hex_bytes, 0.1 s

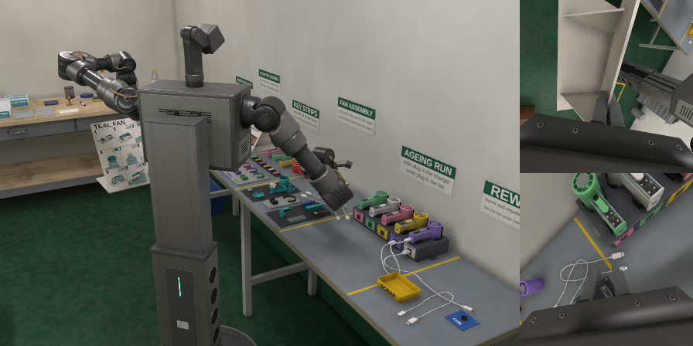R 347 854 1849, 44 88 18, 2 19 -98, 21. L -540 585 2013, 28 87 -41, 48 -50 -72, 3. Base. Camera 1782, 0 38 92, 100 1 0

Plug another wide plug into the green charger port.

7FA7F286277382B9FFCFD800800800800800800FF1800800800
